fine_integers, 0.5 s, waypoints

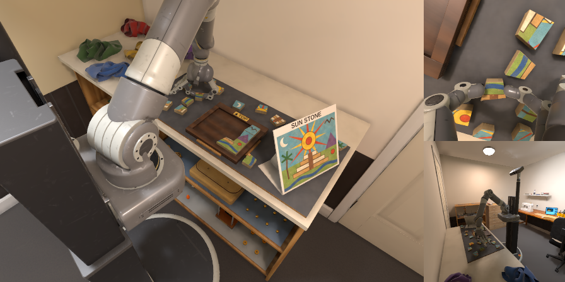R 534 320 827, -2 4 -100, -58 81 5, 33, tips 0 -30 158, 30 124 158, 0 27 161, -30 121 160. Base. Camera -64 -411 1570, 46 49 -74, 75 -66 3
53353,31958,82689,9602,-29792,-708,3338,0,-2960,15840,3034,12411,15758,0,2708,16072,-3034,12087,16039,0,0,0

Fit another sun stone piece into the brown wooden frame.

53284,31807,84602,9534,-29787,-761,1838,0,-2667,15628,3034,10943,16864,0,1965,15716,-3034,10962,16928,4,1,-5
